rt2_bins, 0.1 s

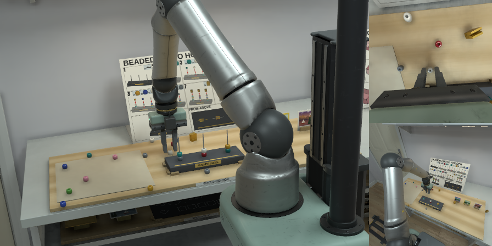R 180 -477 36, 0 0 -100, -100 -3 0, 21. Base. Camera 416 990 682, -18 -92 -36, -97 22 -6

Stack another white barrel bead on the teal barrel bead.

0 128 128 126 128 128 128 206 128 128 128
